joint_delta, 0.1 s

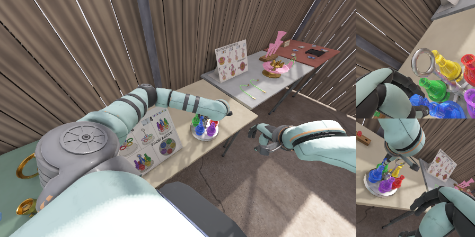R joints 88 53 -82 126 75 -75 93, 412 -38 283, 0 0 -100, 86 51 0, 38, tips 12 14 105, 20 65 106, 6 64 105. L joints 63 43 -71 98 88 -133 170, 499 208 162, 0 5 -100, -55 -83 -4, 12, tips 13 -26 105, 20 -49 105, 5 -51 106. Torso joints 329. Base. Head 37 47. Camera 82 48 675, 51 40 -76, 59 -80 -3

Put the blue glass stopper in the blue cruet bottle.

R500500500500500500500501t500500500i500500500m500500500 L509489491483518482503488t501487496i499505499m499510495 B500500500
